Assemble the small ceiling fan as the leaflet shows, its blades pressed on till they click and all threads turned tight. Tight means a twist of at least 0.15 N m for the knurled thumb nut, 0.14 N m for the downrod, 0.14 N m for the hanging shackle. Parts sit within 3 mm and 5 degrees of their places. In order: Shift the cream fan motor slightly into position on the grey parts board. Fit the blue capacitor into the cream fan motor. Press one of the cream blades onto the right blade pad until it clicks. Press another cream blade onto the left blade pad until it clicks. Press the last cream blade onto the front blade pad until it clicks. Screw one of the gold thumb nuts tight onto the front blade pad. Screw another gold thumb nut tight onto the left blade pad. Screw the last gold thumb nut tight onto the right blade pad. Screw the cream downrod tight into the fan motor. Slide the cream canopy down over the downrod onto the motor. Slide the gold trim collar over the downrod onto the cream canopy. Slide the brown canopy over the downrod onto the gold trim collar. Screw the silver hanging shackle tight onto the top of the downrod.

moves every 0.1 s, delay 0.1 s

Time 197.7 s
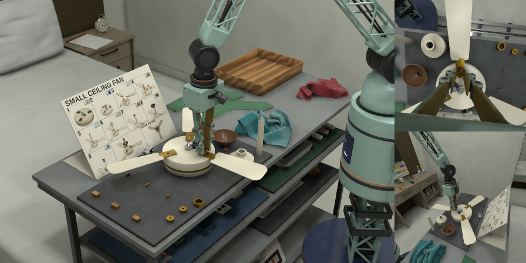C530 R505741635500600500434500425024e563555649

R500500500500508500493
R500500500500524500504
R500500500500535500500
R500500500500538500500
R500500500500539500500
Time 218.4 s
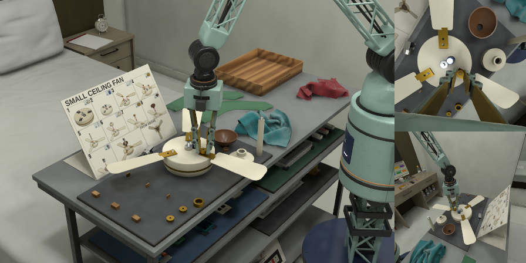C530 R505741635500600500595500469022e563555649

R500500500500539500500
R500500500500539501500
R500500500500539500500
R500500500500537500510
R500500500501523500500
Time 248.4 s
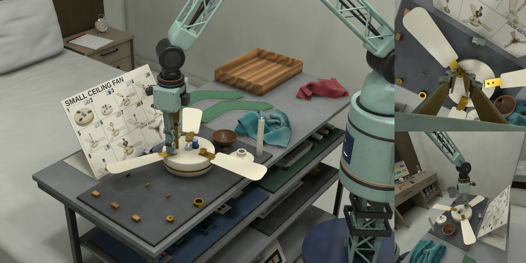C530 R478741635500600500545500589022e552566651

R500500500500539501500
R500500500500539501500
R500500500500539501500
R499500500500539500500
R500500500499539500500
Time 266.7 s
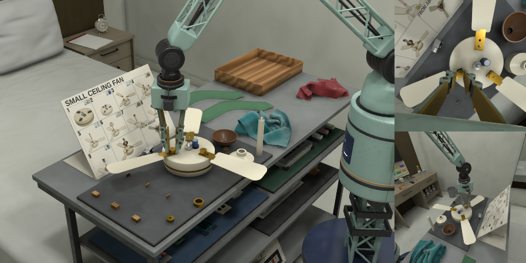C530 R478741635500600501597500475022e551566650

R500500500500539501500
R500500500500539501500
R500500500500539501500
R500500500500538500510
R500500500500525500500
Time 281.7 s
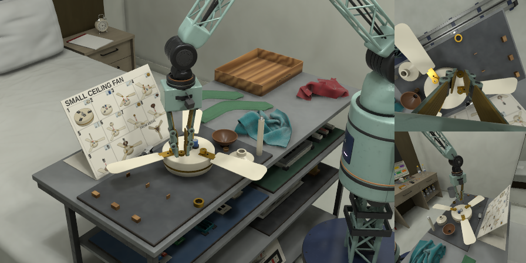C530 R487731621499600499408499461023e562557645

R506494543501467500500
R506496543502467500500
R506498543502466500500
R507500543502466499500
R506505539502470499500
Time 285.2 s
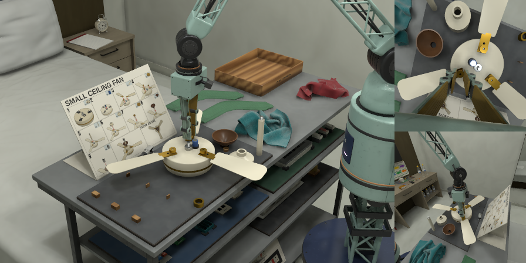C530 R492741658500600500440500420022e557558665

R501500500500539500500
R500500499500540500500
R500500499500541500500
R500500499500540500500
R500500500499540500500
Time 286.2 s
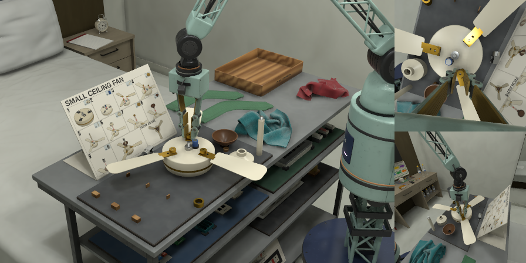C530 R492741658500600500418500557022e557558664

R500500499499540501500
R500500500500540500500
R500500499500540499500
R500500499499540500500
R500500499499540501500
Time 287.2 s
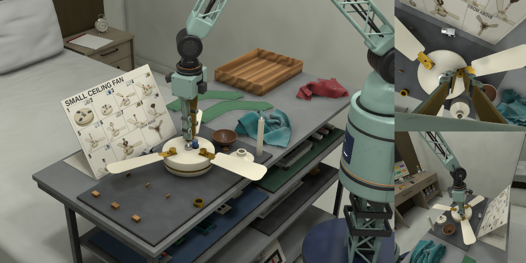C530 R492741658500600500555500583022e557558664

R500500500499539500500
R500500500500540500500
R500500500500540500500
R500500500499540500500
R500500500499540500500
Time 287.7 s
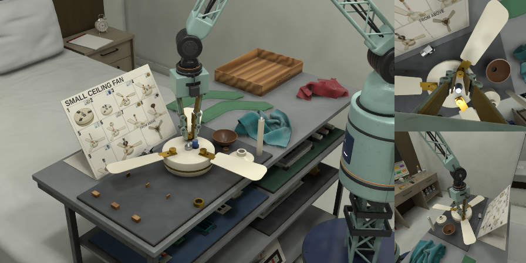C530 R492741658500600500598500522022e557558665

R500500500500540500500
R500500500501540500500
R500500500500540500500
R500500500499540500500
R500500500500540500500
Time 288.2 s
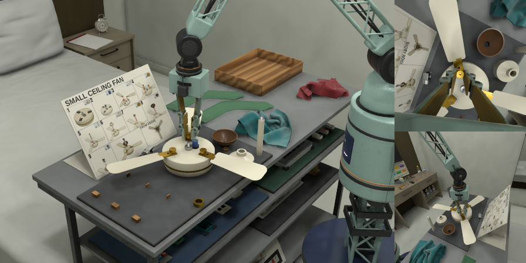C530 R492741658500600500585500447022e557558665

R500500500500540500500
R500500500500539500500
R500500500500535500510
R500500500500520500500
R500500500500506500500
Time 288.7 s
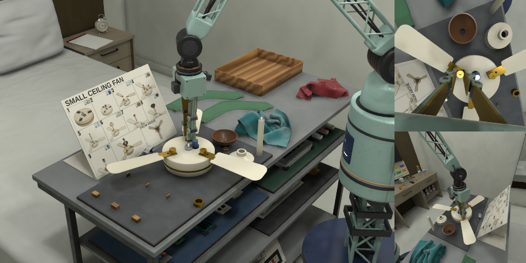C530 R492741658500600500531500405022e557558665

hold
R500500500500495500500
R500500500500480500500
R500500500500466500500
R500500500500461500500
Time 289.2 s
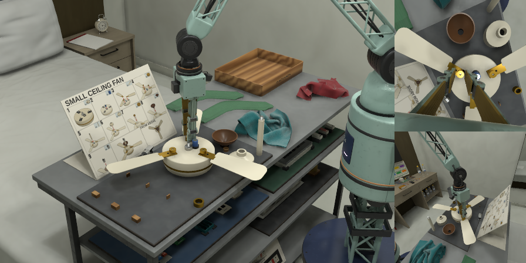C530 R492741658500600500548500412032e557558664

R501500500500460500500
R500500500500461500500
R500500500500461500500
R500500500500461500500
R500500500500461500500
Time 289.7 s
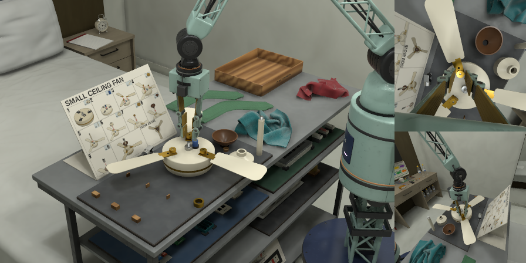C530 R492741658500600500595500470032e557558665

R500500500500461500500
R500500500500461500500
R500500500500461500500
R500500500500461500500
R500500500500461500500
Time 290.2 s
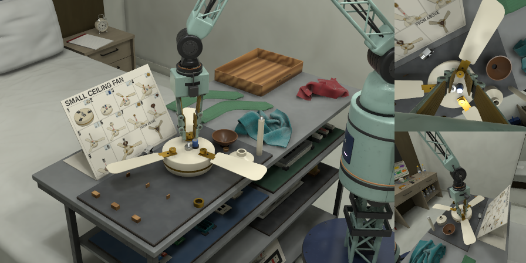C530 R492741658500600500590500543032e557558665

R500500500500461500500
R500500500500461500500
R500500500501461500500
R500500500501461500500
R500500500500461500500
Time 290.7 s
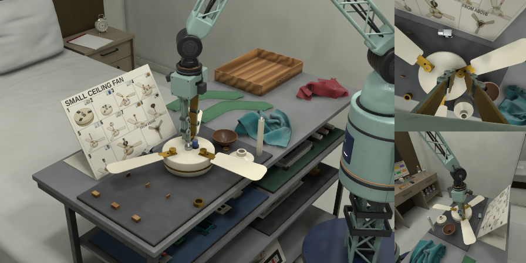C530 R492741658500600500536500593032e557558664

R500500500500461500500
R500500500500462500500
R500500500500462500500
R500500501500461500500
R500500500500461500500
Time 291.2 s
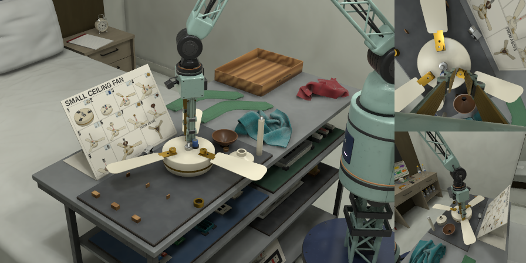C530 R492741658500600500463500593032e557558665

R500500500500461500500
R500500500500461500500
R500500500500461500500
R500500500500461500500
R500500500500461500500
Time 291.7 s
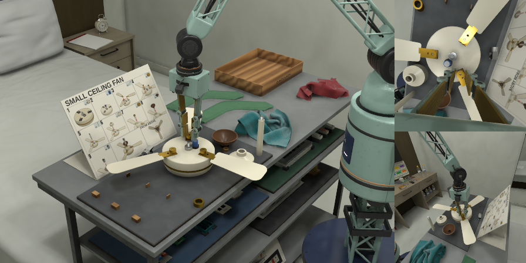C530 R492741658500600500409500542032e557558665

R500500500500461500500
R500500500500461500500
R500500500500461500500
R500500500500461500500
R500500500500461500500
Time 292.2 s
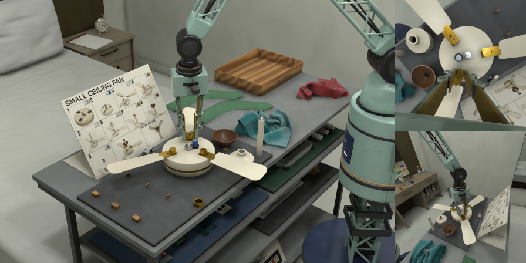C530 R492741658500600500405500468032e557558665

R500500500500461500500
R500500500500461501500
R500500500500462501500
R500500500500475500500
R500500500500491500500
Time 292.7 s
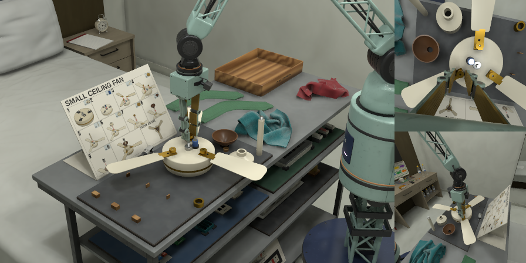C530 R492741658499600500450500413032e557558665

R500500500
hold
R500500500500500500486
R500500500
hold
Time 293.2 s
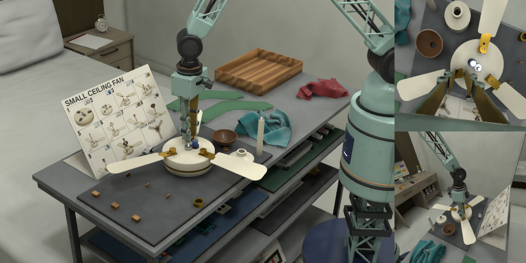C530 R492741658500600500453500412026e557558665

hold
R499500500500501500500
R499500500500514500494
R499500500500530500500
R500500500500538500500
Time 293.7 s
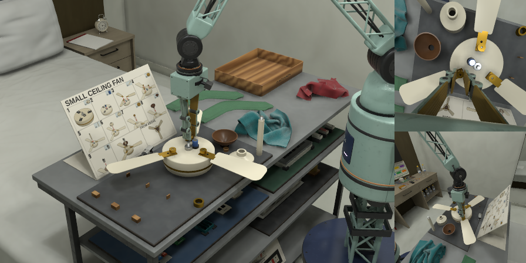C530 R492741658500600500435500424022e557558665

R500500500500539500500
R500500500500539500500
R500500500500540500500
R500500500500539500500
R500500500500539500500
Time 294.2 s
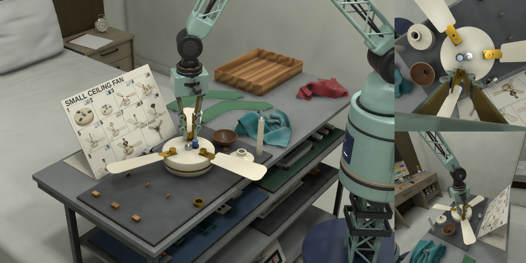C530 R492741658500600500401500490022e557558664

R500500500500539500500
R500500500500539500500
R500500500500539500500
R500500500500539500500
R500500500499539500500
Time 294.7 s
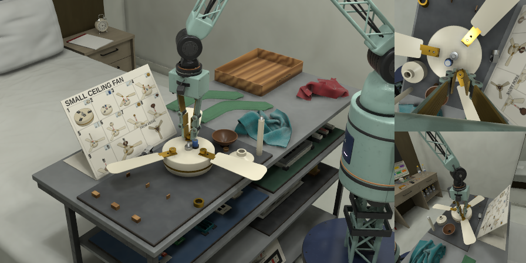C530 R492741658500600500421500561022e557558664

R500500500500539500500
R500500500500539500500
R500500500500539500500
R500500500500539500500
R500500500500539500500
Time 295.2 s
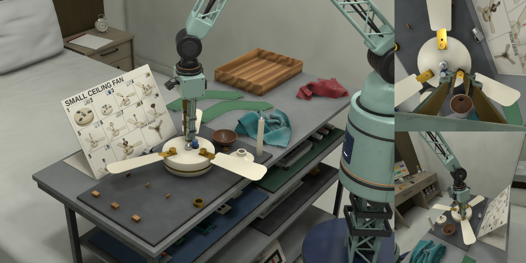C530 R492741658500600500484500599022e557558664

R500500500499539501500
R500500500500539501500
R500500500500539500500
R500500499499539499500
R500500500499539500500
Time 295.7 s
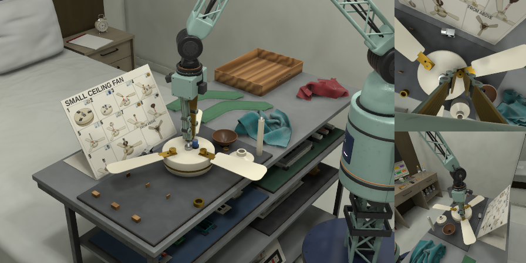C530 R492741658500600500556500583022e557558665

R500500500500539500500
R500500499500539500500
R500500499499539500500
R500500499499540500500
R500500500500539500500
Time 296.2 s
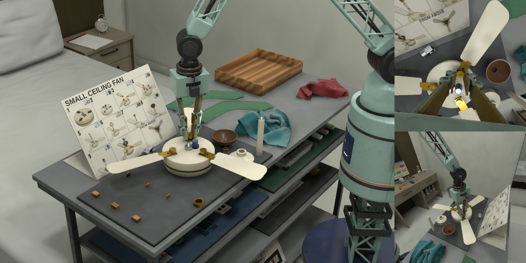C530 R492741658500600500598500522022e557558665

R500500499500539500500
R500500499499539500500
R500500499499539500500
R500500499500539500500
R500500499500539500500
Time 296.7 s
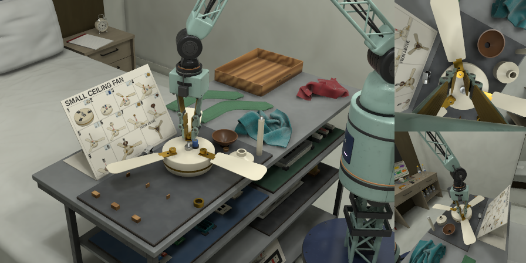C530 R492741658500600501586500449022e557558664

R500500500499539501500
R500500500499539501500
R499500499500539500500
R499500499500531499510
R499500499500515500500
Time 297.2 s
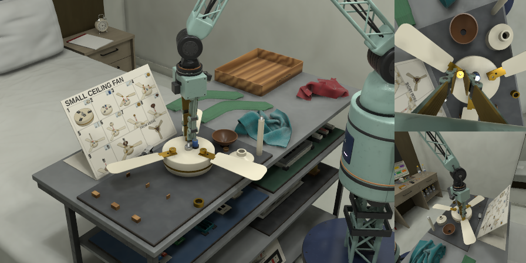C530 R492741658500600500532500405022e557558664

hold
R500500500
R501500501499500500500
hold
R500500500500492500500
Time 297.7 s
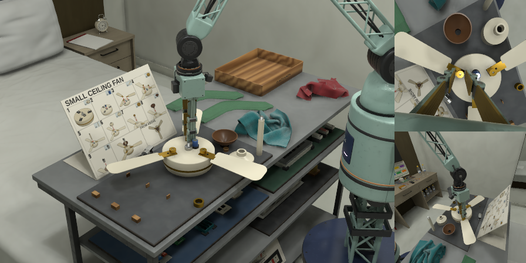C530 R492741658500600500529500404033e557558665

R500500500500476500500
R500500500500465500500
R500500500500461500500
R500500499500461500500
R500500500500461500500
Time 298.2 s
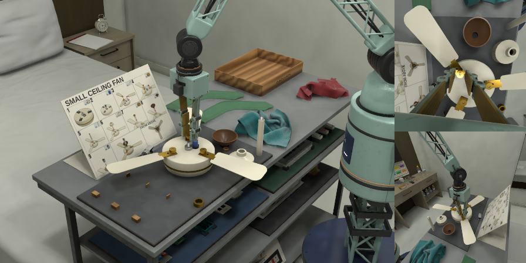C530 R492741658500600500579500439033e557558664

R500500500500461500500
R500500500500461500500
R500500500500461500500
R500500500500461500500
R500500500500461500500
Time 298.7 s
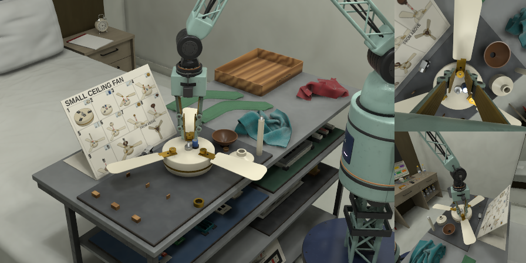C530 R492741658500600500600500510033e557558664

R500500500500461500500
R500500500500461500500
R500500500500461500500
R500500500500461500500
R500500500500461500500
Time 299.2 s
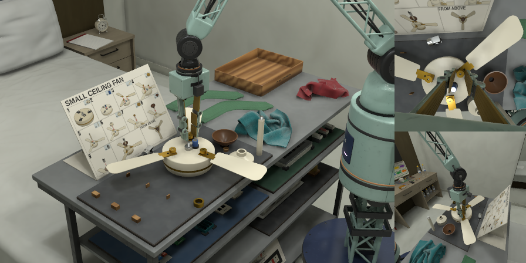C530 R492741658500600500566500575033e557558665

R500500500500461500500
R500500500500461500500
R500500500500461500500
R500500500500461500500
R500500500500461500500
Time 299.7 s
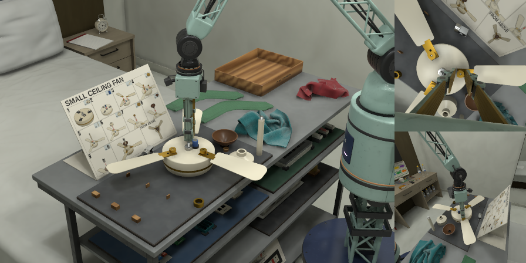C530 R492741658500600500496500600033e557558665

R500500500500461500500
R500500500500461500500
R500500500500461500500
R500500500500461500500
R500500500500461501500
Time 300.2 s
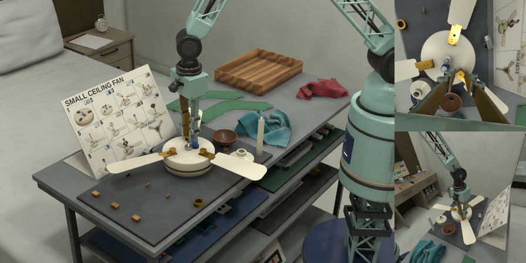C530 R492741658500600500428500570033e557558665

R500500500500462501500
R500500501500462500500
R499500500501461500500
R499500500500461500500
R500499500500461500500
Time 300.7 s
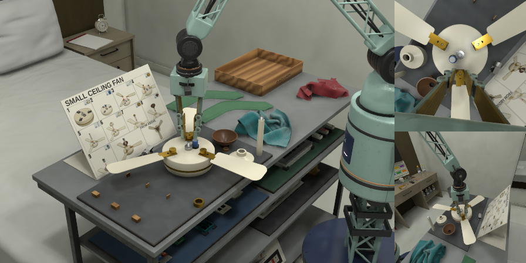C530 R492741658500600500400500502033e557558664

R500500501500461500500
R501500499500461500500
R500500500500461500500
R500500500500461500500
R500500500500461500500
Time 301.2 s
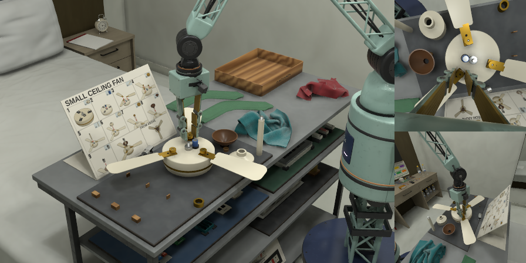C530 R492741658500600500426500433033e557558665

R500500500500464500500
R500500500500478500500
R500500500500493500500
hold
hold
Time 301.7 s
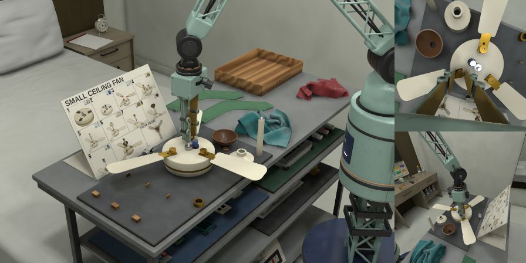C530 R492741658500600500453500412033e557558665

R500500500500500500485
hold
hold
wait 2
R500500500500500500494
R500500500500509500500
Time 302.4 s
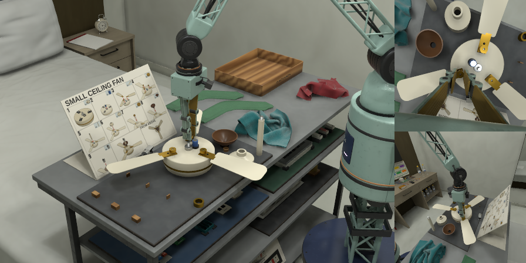C530 R492741658500600500453500412022e557558664

R500500500500525500500
R500500500500536500500
R500500500500539500500
R500500500500539500500
R500500500500539500500
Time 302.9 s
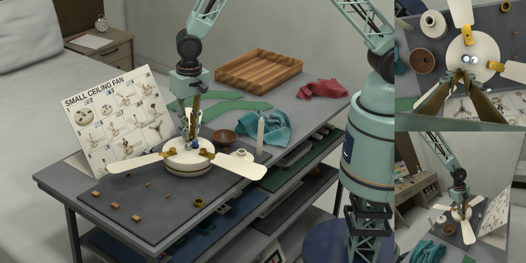C530 R492741658500600500410500456022e557558665

R500500500500539500500
R500500500500539500500
R500500500500539500500
R500500500500539500500
R500500500500539500500
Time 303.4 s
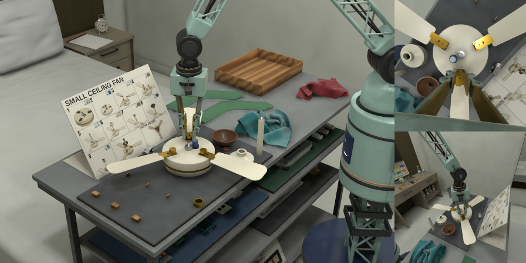C530 R492741658500600500405500530022e557558665

R500500500500539500500
R500500500500539500500
R500500500500539500500
R500500500500539500500
R500500500500539500500
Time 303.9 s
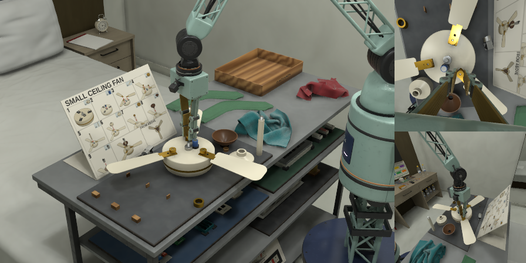C530 R492741658500600500451500587022e557558664

R500500500500539500500
R500500500500539500500
R500500500500539500500
R500500500500539500500
R500500500500539500500
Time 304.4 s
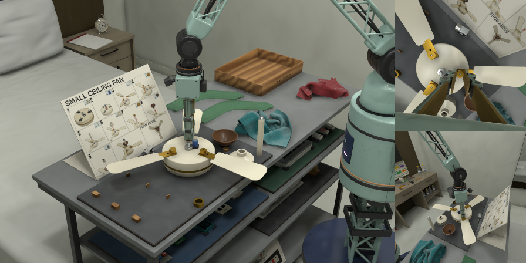C530 R492741658500600500524500597022e557558664

R500500500500539500500
R500500500500539500500
R500500500500539500500
R500500500500539500500
R500500500500539500500
